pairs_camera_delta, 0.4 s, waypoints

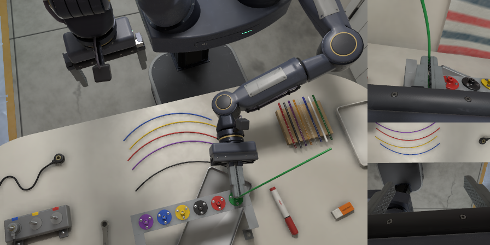R -140 -102 646, 1 34 94, -95 30 -10, 110. L 132 168 784, 8 93 -35, -99 4 -13, 3. Camera 941, -1 -35 -94

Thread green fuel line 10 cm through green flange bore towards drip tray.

R: position x=+0 y=+0 z=+0 rotation rx=-0.1 ry=+0.0 rz=+0.0 | L: position x=+1 y=+4 z=+10 rotation rx=-0.4 ry=-2.2 rz=+0.8 grip=-2
